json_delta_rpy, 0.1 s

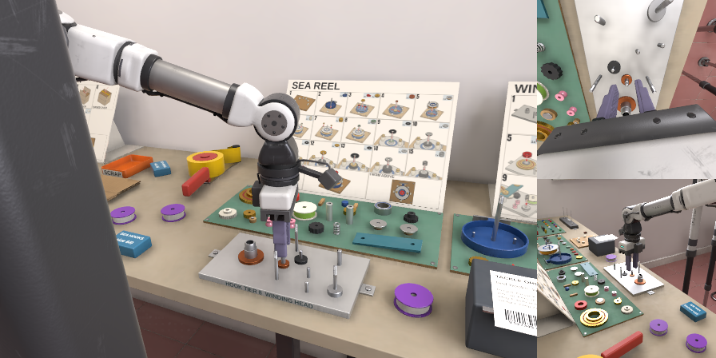R 604 -136 51, 0 0 -100, -100 -5 0, 29. Base. Camera 44 -266 411, 89 24 -38, 24 -97 -5

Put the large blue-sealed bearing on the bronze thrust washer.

{"arm": {"position": {"x": 11.2, "y": -8.1, "z": 14.7}, "rotation": {"roll": 0.0, "pitch": -0.1, "yaw": -0.8}}}
